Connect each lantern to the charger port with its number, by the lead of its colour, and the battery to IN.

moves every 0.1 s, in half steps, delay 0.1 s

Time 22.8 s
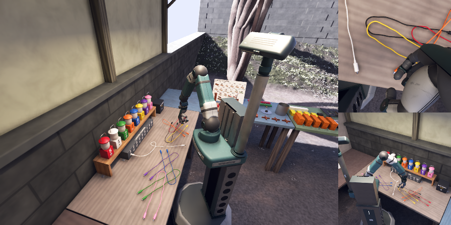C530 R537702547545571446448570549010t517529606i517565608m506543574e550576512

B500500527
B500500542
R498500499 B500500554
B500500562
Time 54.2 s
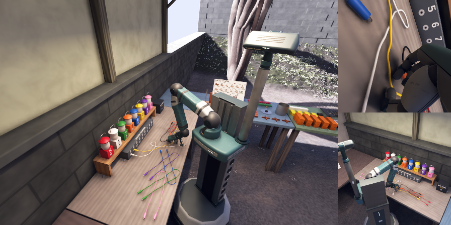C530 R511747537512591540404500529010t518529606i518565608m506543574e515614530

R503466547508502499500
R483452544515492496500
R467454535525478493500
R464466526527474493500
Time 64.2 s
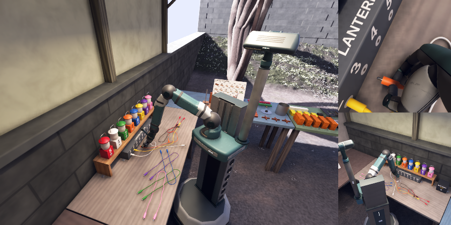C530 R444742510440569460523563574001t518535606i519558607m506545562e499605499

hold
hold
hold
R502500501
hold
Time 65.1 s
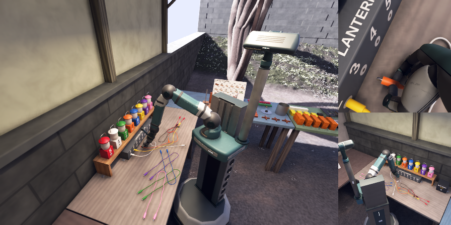C530 R443742511440569460525564573001t518535606i519558607m506545562e499605499

R476500510494506488500
R477500508494506491500
R483500507496504495500
R486498505
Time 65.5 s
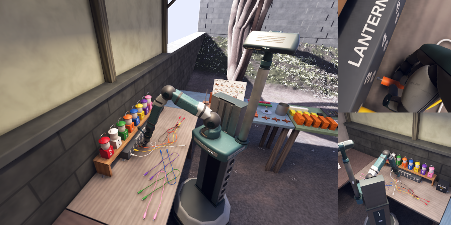C530 R439742513443572459532565569001t518535606i519558607m506545562e498607499

R489498505
R489500505
hold
R494500501t502506497i501495497
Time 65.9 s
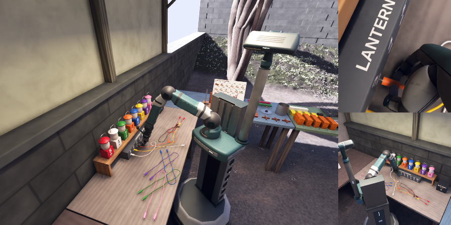C530 R437742513443572459532565569001t517536606i519558607m506545562e498608499

Rt502507497i501494497
Rt502508496i501493496
Rt503512494i502489494m500500501
R492498501t504520488i504482489m500500502
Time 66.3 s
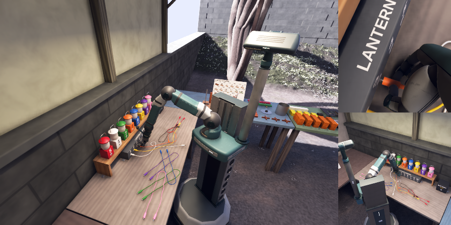C530 R437742513443572459532565569001t516536606i518558607m506545562e498608499

R486496502t506526481i506477482
R482496501
R479494502t506526481i506476481m500500499
R476494505
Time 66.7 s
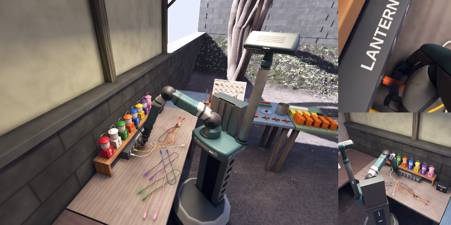C530 R435741513444572459532565569000t517537605i518558607m506545564e498608499

R478494504502498501500
hold
R480494503
hold
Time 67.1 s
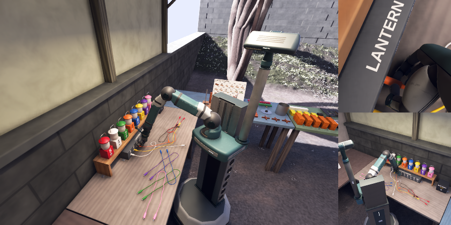C530 R435741513444572459532565569000t515538605i518559608m506545563e498608499

hold
R483494503t503514492i503485492
R486494502t500499500i500499500
R489496502t500498500i500502500
R497498500500500500500t501495501i500503500
R516494499t501491502i500505499m500499503
R528486503500502497500t501492502m500499507
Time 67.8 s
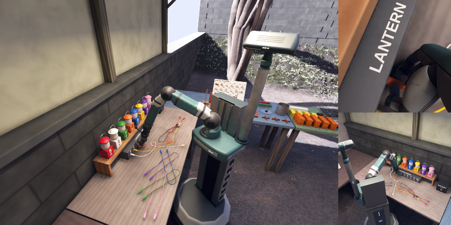C530 R435740513443572459532565569005t515534606i518563608m506545563e498607499

R541468508500504500500t501495501i499504499m500498507
R548452502502500501500t501498500i499500500m500499507
R544442463506484505500t501499500i500499500m500500505
R533440417509468509500
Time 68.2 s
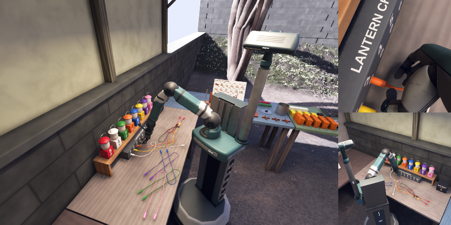C530 R444731511444571459529564571010t517529606i517566608m506543572e504597497

R524448389512456511500m500501502
R520458376513450512500
R520466371513448512500
R520472366512446514500
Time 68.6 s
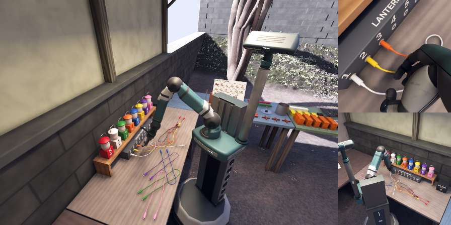C530 R449721487454571447496558582011t517529607i518565608m506544574e509586484

R521478365514444515500
R523482363513444517500
R527488361513444517500
R531494362511444518500
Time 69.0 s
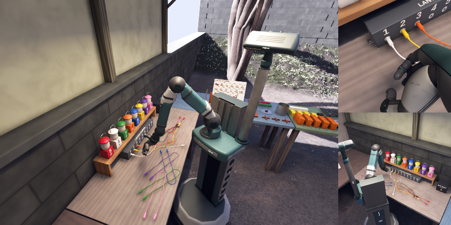C530 R455717459469573439457547577011t517529607i518565608m506544574e511583471

R534498361511444518500
R537504361511444518500
R538510362510444520500
R540514363511444523500
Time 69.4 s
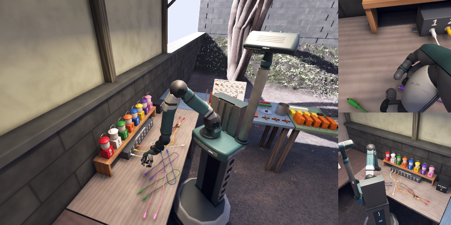C530 R463718431485576436423532556011t517529607i518565608m506544574e512585456

R543520366511444523500
R546526368508446523500
R548532369507448525500
R548538372507450525500
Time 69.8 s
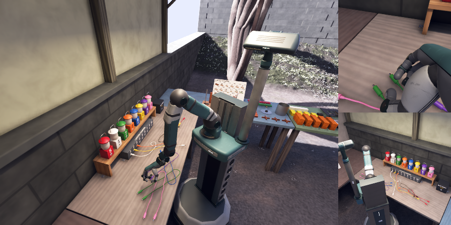C530 R473723405497579439403513522011t517529607i518565608m506544574e512593439

R545548387505456521500
R539556409504466518500
R524552446502480511500
R511542478499492504500
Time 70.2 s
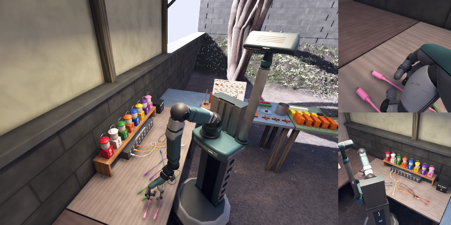C530 R480734387502581442400500497011t517529607i518565608m506544574e512605425

R505524494
hold
hold
hold
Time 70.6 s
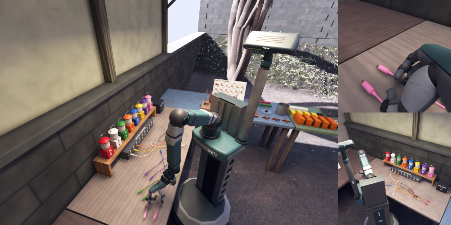C530 R481737386502581441400500496011t517529607i518565608m506544574e512608423

R498506489500498500500
R500512476500496500500
R501522461500494500500
R501530451500492500500
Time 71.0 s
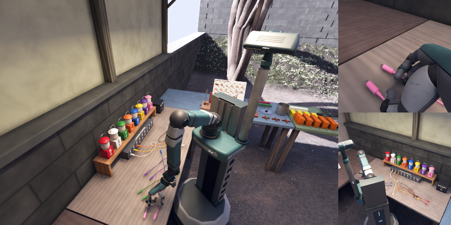C530 R481739381504581441400500493011t517529607i518565608m506544574e512611421

R501534454500492500500
R500534466500494500500
R500528483
R502520494
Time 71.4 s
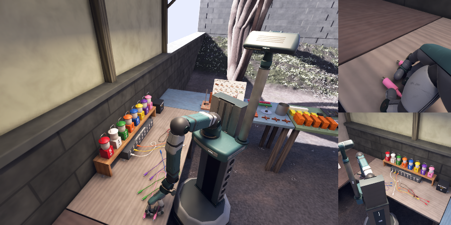C530 R481746374506581442401500489011t517529607i518565608m506544574e513618417

R501512498
R500506500
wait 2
Rt500505500i500495500
hold
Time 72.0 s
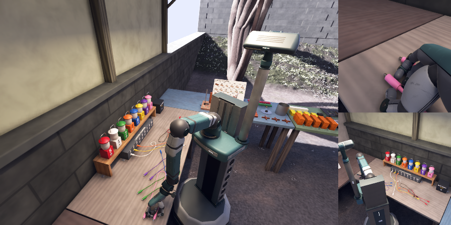C530 R482748373507581441401500489010t517529606i518565608m506544574e512620416

hold
R499504502i501495500
Ri501495500
Rt500498499i500499499
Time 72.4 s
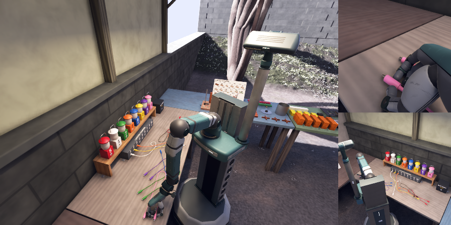C530 R481748373506581441401500489004t518533606i518560608m506544574e512620416

Rt500503498i501496497m500500498
Rt500508496i501493495m500500497
R502500501t500509496i501492496
R500496500t501510496i502491496m500500497
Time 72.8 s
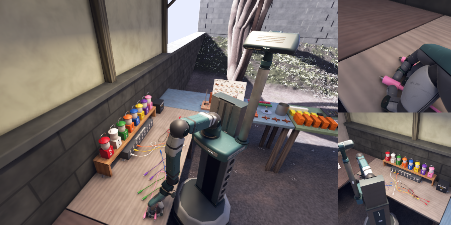C530 R481748373506581441401500489002t518534605i519558606m507544572e512620416

R500486500t501507498i502492497m500500497
R500474500t501503499i501495498m500500497
R500454500t501502499i500496498m500500497
R500432500m500500497
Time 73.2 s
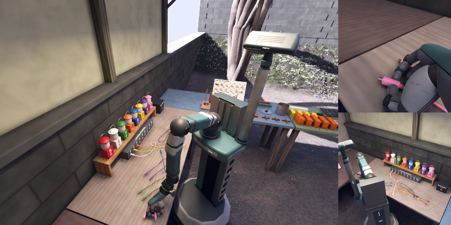C530 R481744373506581441401500489001t518535605i519558607m507544568e513614417

R498408506501502498500t501503499i500496498m500500497
R495388516500506497500m500500497
R489378532499510494500i500495498m500500497
R482380549499516492500t501505498i501494497m500501498
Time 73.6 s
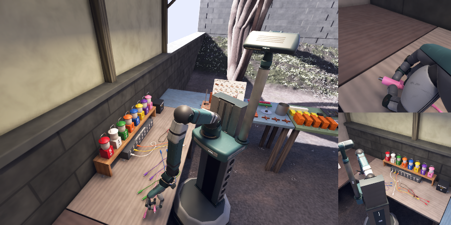C530 R480723376506580441400501492001t518535605i519558607m507544565e520593427

R476388567498522489500t501506497i501493496
R474400580498526486500t501507497i502492496
R470412592498532486500t501508496i502491495
R466422604496536485500t501509496
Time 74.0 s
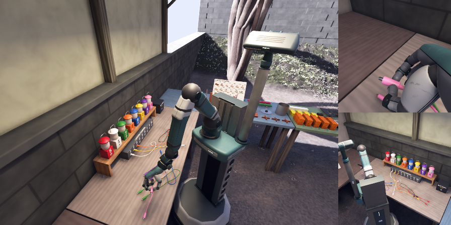C530 R475700391502579439401510509001t518535605i519557607m507545563e531574445

R465434613495540484500
R465446620495542484500t502511495i502489494
R466458626495544484500
R468468630495546484500
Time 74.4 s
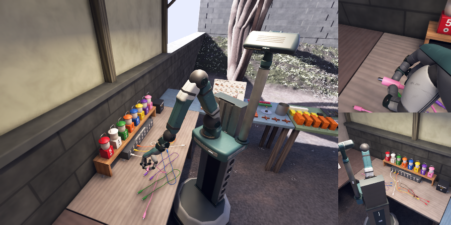C530 R468687414493577436409522536001t518535605i521557608m507545563e541566460

R470480634493548483500
R470492636492550484500
R471504639492552484500
R475514640491552486500
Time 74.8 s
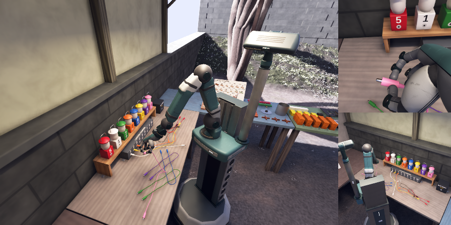C530 R462683441479574437431534563001t517535606i524557608m507545563e545563469

R478526640491550486500
R482538638492550487500
R484550634491548489500
R486558631490548490500t504511495i497488493
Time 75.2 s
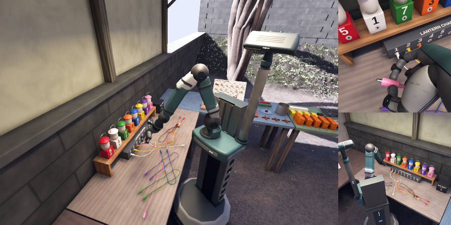C530 R458689468464573442461545580001t517535606i524557608m507545563e537566475

R489566628490546490500
R491574625491544491500
R495582620491542491500t504513493i496488492
R498588615491540491500
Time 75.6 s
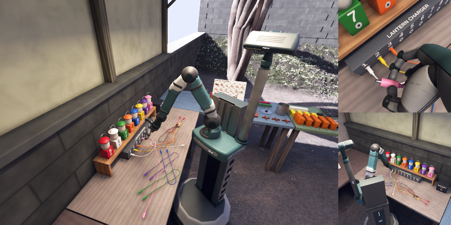C530 R455703493451572450492553584001t517534607i525556608m507545563e523574486

R500594609492536494500
R502600603492534494500t504513493i500490493
R497604589494530495500
R490606575495524496500
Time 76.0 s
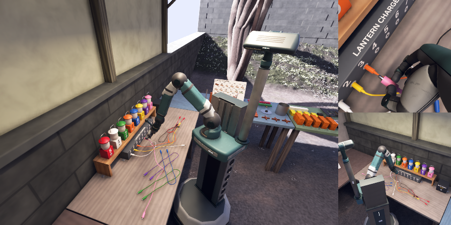C530 R454722513443571459516559579001t520534607i520556608m507545563e511590499

R484596555497516498500
R479572536
R480544520
R489522512
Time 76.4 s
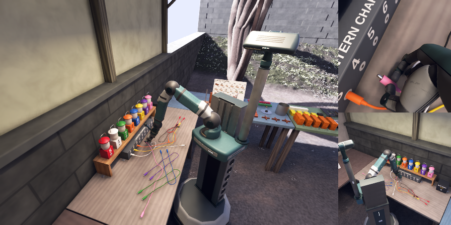C530 R449740523441571462524560576001t521534607i521557608m507545563e503604506

R495510506t501510494i499491494
Rt500507496i499494496m500500499
Rt499506497i499495497
Ri501496498
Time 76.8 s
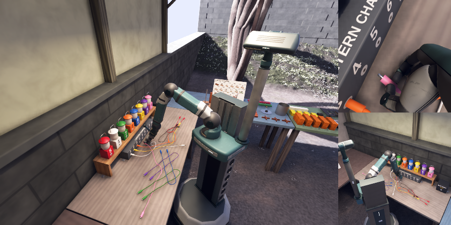C530 R448741524441571463524560576002t521534607i518557608m507545563e502605506

hold
R496502502501496498500
R486502505504488498500
R480502508505482496500
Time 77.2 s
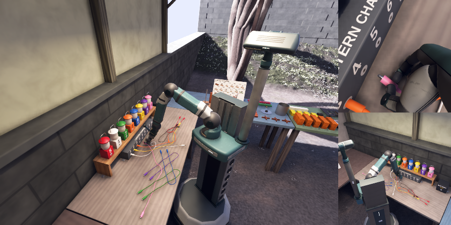C530 R448742524442572462523559577002t520534607i519557608m507545562e502606507

R477502508506480495500
R480500508505484496500
R484500505
R489500505
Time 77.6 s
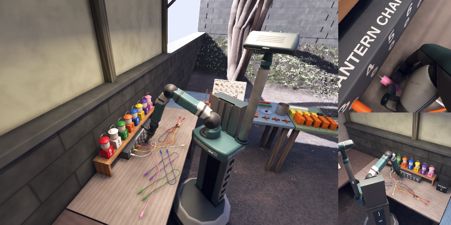C530 R444742526449575458514556582002t520534607i519557608m507545562e501608507

R490500503
R492498504
R495496504
R498494503
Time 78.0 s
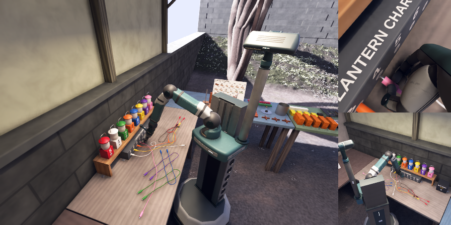C530 R442742526449575458514556582002t520535607i519557608m507545562e501608507

R499492504
R499494504
hold
hold
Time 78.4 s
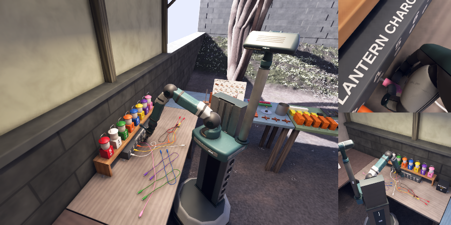C530 R442741527449575458515556582002t520535607i519557608m507545562e502607507

hold
Rt500505497i501495497
hold
hold
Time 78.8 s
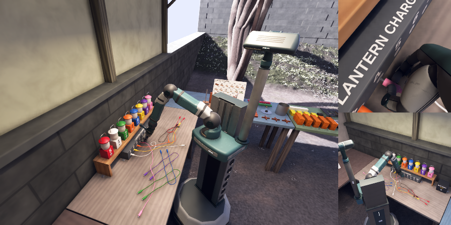C530 R442741527449575458514556582002t520535607i519557608m507545562e502607507

R493498500t499507496i501493496m500500501
R487498501t500511494i502490494m500500502
R484498501t501515491i503486491m500500501
R484498501t502518489i504483489
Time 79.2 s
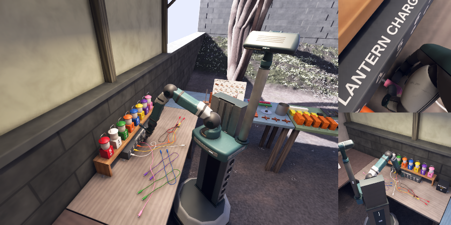C530 R440741527449575458514556582001t519535606i519557608m507545563e501608507

R484498501t501514492i502487492
R487498501500498500500t501514492
R493498500t499500503i500500503m500499511
Rt499502502
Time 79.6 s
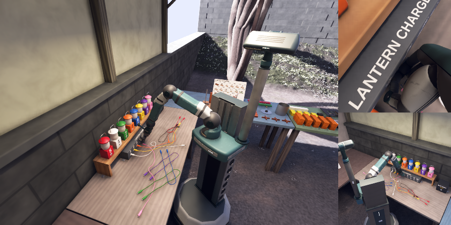C530 R437740527449575458514556582000t519541604i520551605m507545563e501608507

Rt499503502
R497500500t501510494i502491494m500500502
Rt502511493i502490494m500500497
R500500500t501506496i501494497 B500500500
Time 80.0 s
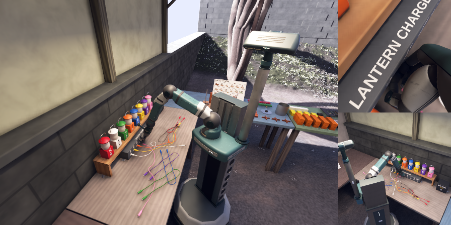C530 R437740528449575458514556582000t518542606i519552607m507544573e501608507

Rt500501499i500499500m500500497
Rt500500499m500500497
Rm500500497
Rm500500497
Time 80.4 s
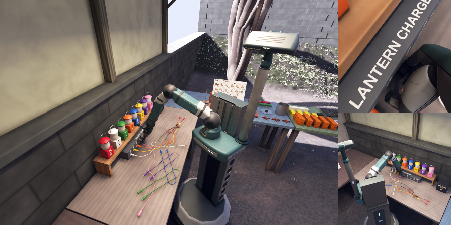C530 R437740528449575458514556582000t518540606i519552608m507544569e501608507

hold
R510500497t500499499i500502499m499500500
R523502492t500495500i499507500m500499503
R542504483504500508500t500491502i499511501m500500505
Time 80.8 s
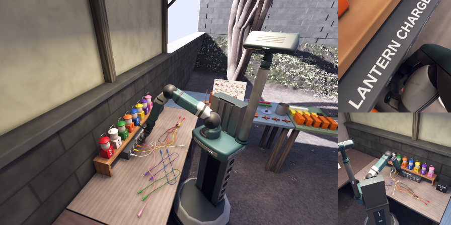C530 R439740527449575458514556582000t517539606i519553607m506544567e501607507

R558506478509498514500t500492501i499510501m500500505
R559512473511494518500m500501504
R550520472511494518500t500498499
R528522476509494514500
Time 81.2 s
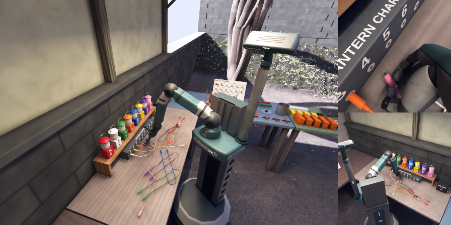C530 R450742523443572461506551586007t517531607i518563608m507544573e502607507

R506518482
R497514490500498503500i500499500
R496510495500498500500
Rt500501500m499500501
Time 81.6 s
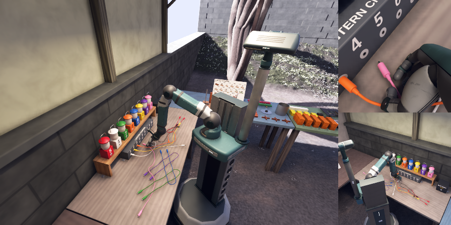C530 R452744520440570462501548588007t517531606i518562607m507543573e500609507

R496508492
hold
Ri499502501m500501502
hold
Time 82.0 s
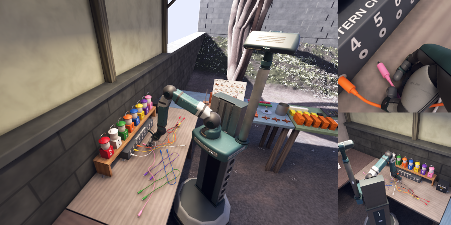C530 R452745520440571462501548588005t517532606i519561607m506543574e500609507

Ri498503501
R496504492504492498500m500501502
R497500490510482497500
R496502492514478495500
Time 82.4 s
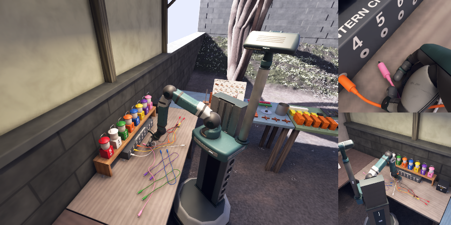C530 R452745520443573461495544590006t517532606i518562608m506544575e501609507

R493506493514476495500m500500499
R495508494510482497500
R496506495504492498500
hold
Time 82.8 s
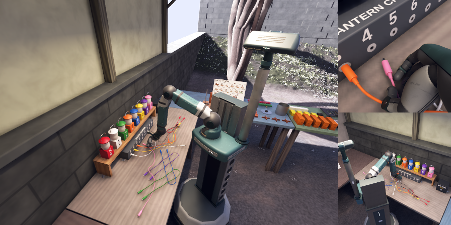C530 R452745520450577460485537591006t517532606i518562607m506544574e500609507

hold
Rt500505500i500496500
hold
Ri500496500
Ri500496500
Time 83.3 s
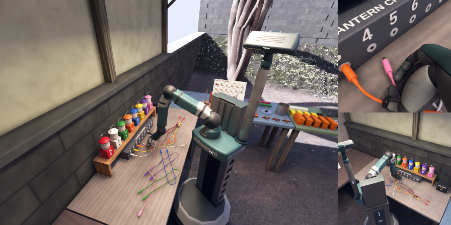C530 R452745520450577460485538591001t517536606i518559607m506543574e500610507

Ri500496500
Rt500499500i500495500
Rt500496500i500495500
Ri500495500
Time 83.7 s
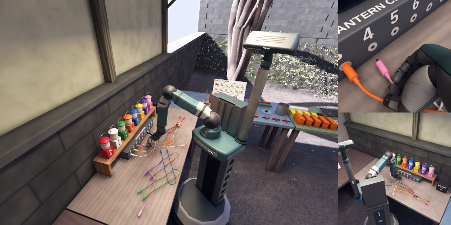C530 R451746519450577460485538591000t517536606i519555608m506543574e500610507

Ri501495499
Ri501495499
Ri501495498
Rt500503499i500498499
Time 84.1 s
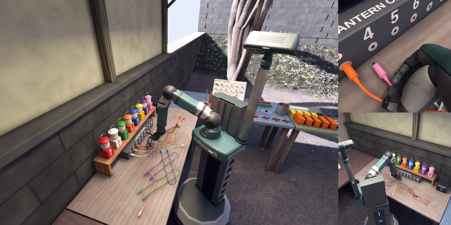C530 R451746519450577460485538591000t517533606i519551608m506543574e500610506

Rt500505498i500498498m500500497
Ri500498498
Rt501504499i501497498m500500497
Rm500500497
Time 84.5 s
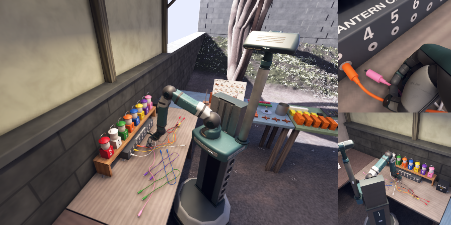C530 R451746519450577460485538591000t517535605i519550607m506543572e500610506

Rm500500497
R501496498m500500497
R501492498i500496498m500500497
R503484500m500500497
